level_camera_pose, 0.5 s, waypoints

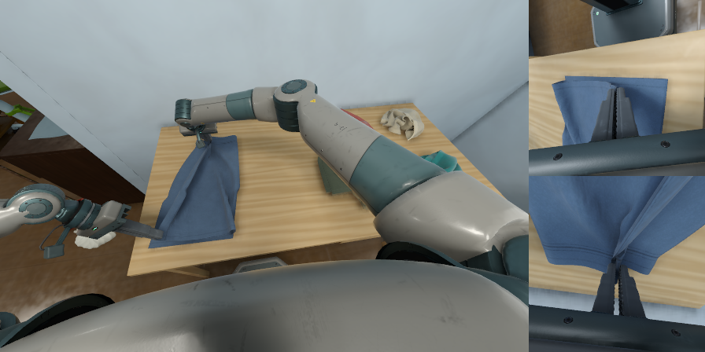R -256 588 580, -7 88 46, -99 0 -15, 7. L -331 559 139, 52 85 -4, -84 51 -19, 2. Base. Head -9 57. Camera 1436, 0 84 54, 100 0 0
R436647395493588546401500485007 L417640285552585496416551481002 B500500500 E500500

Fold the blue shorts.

R435650395493588547401500485008 L414646284556583502418555483000
